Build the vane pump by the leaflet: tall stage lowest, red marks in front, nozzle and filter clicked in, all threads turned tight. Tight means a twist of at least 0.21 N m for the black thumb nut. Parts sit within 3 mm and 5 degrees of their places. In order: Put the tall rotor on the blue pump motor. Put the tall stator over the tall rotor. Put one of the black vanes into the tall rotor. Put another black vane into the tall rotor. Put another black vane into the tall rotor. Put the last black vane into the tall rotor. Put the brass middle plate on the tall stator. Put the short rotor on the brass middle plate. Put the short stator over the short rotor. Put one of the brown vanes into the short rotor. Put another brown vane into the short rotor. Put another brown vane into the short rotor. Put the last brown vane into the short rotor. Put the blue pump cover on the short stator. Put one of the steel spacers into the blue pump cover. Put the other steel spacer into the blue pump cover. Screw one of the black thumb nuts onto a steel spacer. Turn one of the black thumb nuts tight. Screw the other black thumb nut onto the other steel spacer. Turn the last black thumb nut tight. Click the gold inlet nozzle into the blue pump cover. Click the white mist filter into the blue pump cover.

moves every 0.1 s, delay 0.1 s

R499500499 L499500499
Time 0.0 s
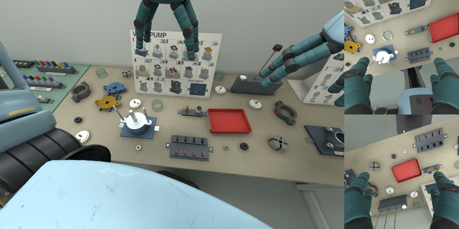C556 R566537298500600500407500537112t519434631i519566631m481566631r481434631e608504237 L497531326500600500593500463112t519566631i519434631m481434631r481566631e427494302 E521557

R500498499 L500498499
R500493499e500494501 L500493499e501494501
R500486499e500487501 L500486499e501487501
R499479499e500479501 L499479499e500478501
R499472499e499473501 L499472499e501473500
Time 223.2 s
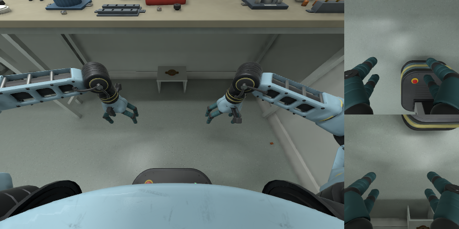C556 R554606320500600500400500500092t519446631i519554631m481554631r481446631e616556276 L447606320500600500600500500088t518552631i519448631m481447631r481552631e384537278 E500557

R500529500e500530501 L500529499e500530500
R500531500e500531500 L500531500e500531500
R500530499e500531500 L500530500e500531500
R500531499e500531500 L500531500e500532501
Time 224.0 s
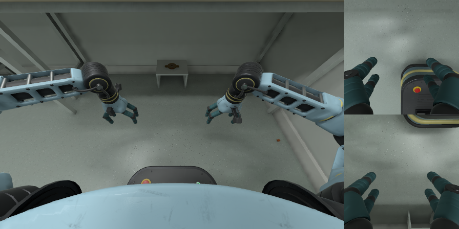C556 R554606320500600500400500500092t519446631i519554631m481554631r481446631e616557276 L447606320500600500600500500088t518552631i519448631m481447631r481552631e384538278 E500557

R500530500e500531501 L500530500e500531500
R500532499e500533500 L500532500e500533501
R500531499e500532500 L500530499e500531500
R500531499e500532500 L500531499e500532500
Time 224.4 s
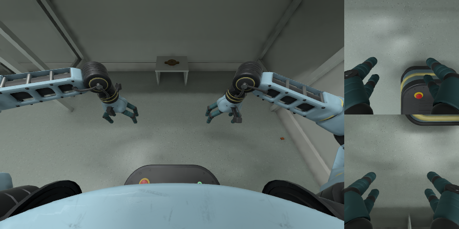C556 R554606320500600500400500500092t519446631i519554631m481554631r481446631e616556276 L447606320500600500600500500088t518552631i519448631m481447631r481552631e384537278 E500557

R500532500e500532500 L500532499e500532500
R500531500e500532500 L500531500e500532500
R500531500e500532500 L500531500e500531501
R500529499e500530500 L500529500e500529500
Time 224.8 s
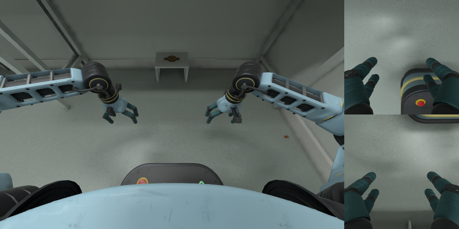C556 R554606320500600500400500500092t519446631i519554631m481554631r481446631e616556276 L447606320500600500600500500088t518552631i519448631m481447631r481552631e384538278 E500557

R500530499e500530500 L500530500e500530500
R500529500e500531500 L500530500e500531500
R500528500e500530501 L500528500e500530500
R500524500e500529501 L500524499e500529499
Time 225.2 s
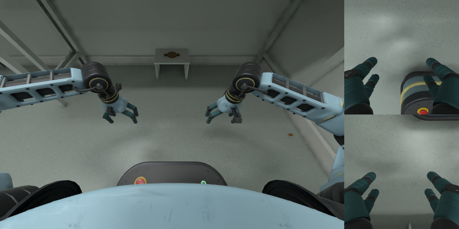C556 R554606320500600500400500500092t519446631i519554631m481554631r481446631e616556276 L447606320500600500600500500088t518552631i519448631m481447631r481552631e384537278 E500557

R500519500e500524501 L500519499e499523499
R500514499e500518501 L500513499e500517501
L500508500
hold
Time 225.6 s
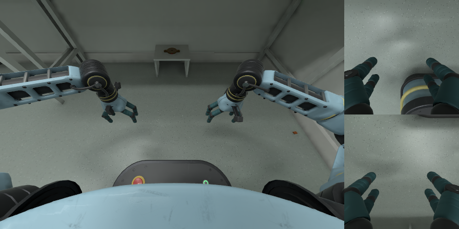C556 R554604320500600500400500500092t519446631i519554631m481554631r481446631e616557277 L447604320500600500600500500088t518552631i519448631m481447631r481552631e384538278 E500557

hold
hold
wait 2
B501499497
R500500500 B503498492
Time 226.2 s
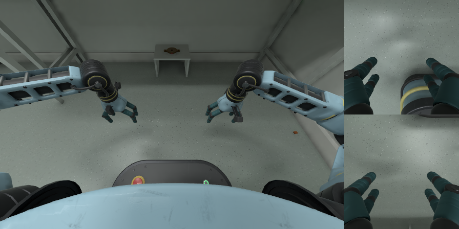C556 R554604320500600500400500500092t519446631i519554631m481554631r481446631e616557277 L447604320500600500600500500088t518552631i519448631m481447631r481552631e384538278 E500557

B506495484
B509493477
B511491469
B513489463
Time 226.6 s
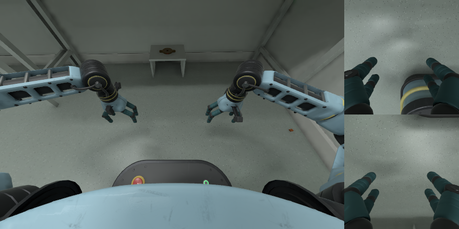C556 R554604320500600500400500500092t519446631i519554631m481554631r481446631e616557277 L447604320500600500600500500088t518552631i519448631m481447631r481552631e384538278 E500557

B516486456
B518484450
B520482443
B522481437
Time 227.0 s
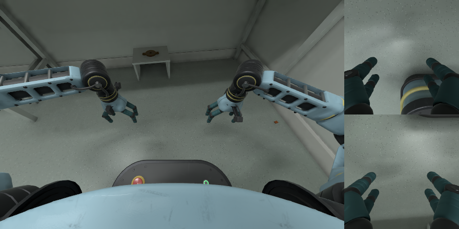C556 R554604320500600500400500500092t519446631i519554631m481554631r481446631e616557277 L447604320500600500600500500088t518552631i519448631m481447631r481552631e384538278 E500557

B524479432
B525477428
B526475424
B528474420
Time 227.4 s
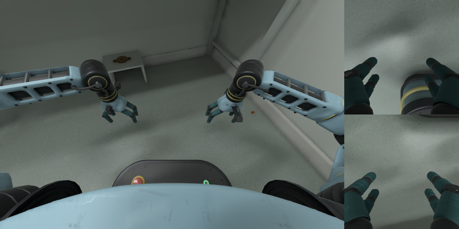C556 R554604320500600500400500500092t519446631i519554631m481554631r481446631e616557277 L447604320500600500600500500088t518552631i519448631m481447631r481552631e384538278 E500557

B529474417
B529473414
B530472412
B531471410
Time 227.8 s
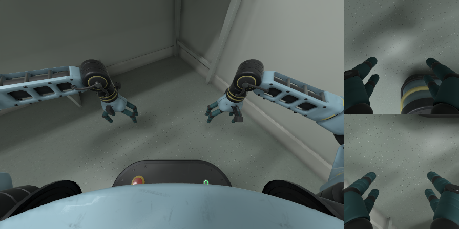C556 R554604320500600500400500500092t519446631i519554631m481554631r481446631e616557276 L447605320500600500600500500088t518552631i519448631m481447631r481552631e384538278 E500557

B531471410
B530471410
B530471411
B530472412
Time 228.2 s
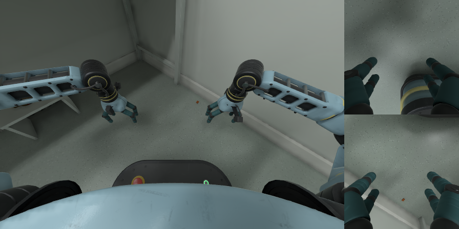C556 R554604320500600500400500500092t519446631i519554631m481554631r481446631e616557276 L447604320500600500600500500088t518552631i519448631m481447631r481552631e384538278 E500557

B530473414
B529473416
B528474419
B527475422
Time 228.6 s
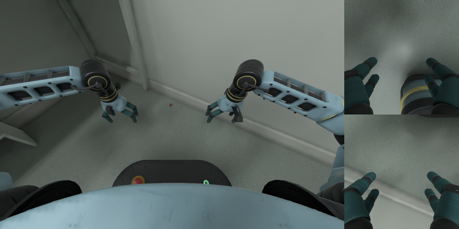C556 R554604320500600500400500500092t519446631i519554631m481554631r481446631e616557276 L447604320500600500600500500088t518552631i519448631m481447631r481552631e384538278 E500557

B526477426
B524479431
B522480436
B520482442
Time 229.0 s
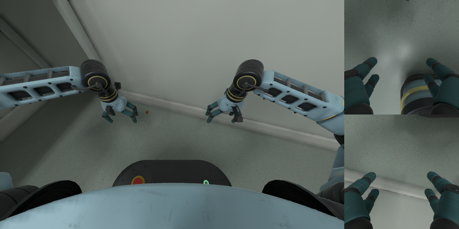C557 R554604320500600500400500500092t519446631i519554631m481554631r481446631e616557276 L446604320500600500600500500088t518552631i519448631m481447631r481552631e384538278 E500557

B518484448
B516486454
B514488461
B512490468
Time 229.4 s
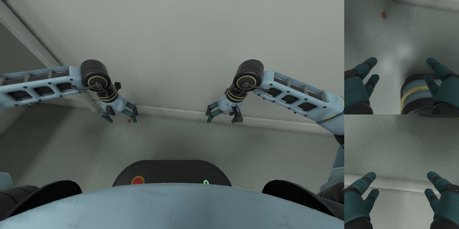C556 R554604320500600500400500500092t519446631i519554631m481554631r481446631e616557276 L447604320500600500600500500088t518552631i519448631m481447631r481552631e384538278 E500557

B509493475
B507495482
B504497490
hold
